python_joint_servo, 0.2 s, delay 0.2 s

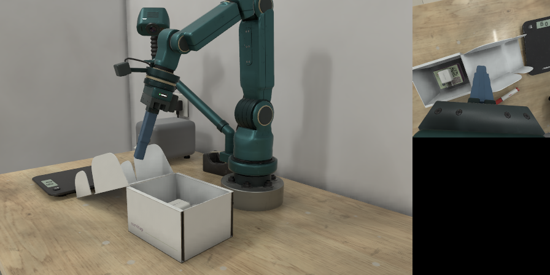R joints 6 -5 126 -8 42 -163, 246 -88 137, 28 -12 -95, -31 -95 3, 0. Camera 592 525 318, -64 -74 -21, -76 65 0
arm.servo_j([0.105, -0.079, 2.194, -0.141, 0.734, -2.847])
arm.gripper.move(0.000)

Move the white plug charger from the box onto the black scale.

arm.servo_j([-0.291, -0.209, 2.306, -0.124, 0.772, -2.800])
arm.gripper.move(0.043)
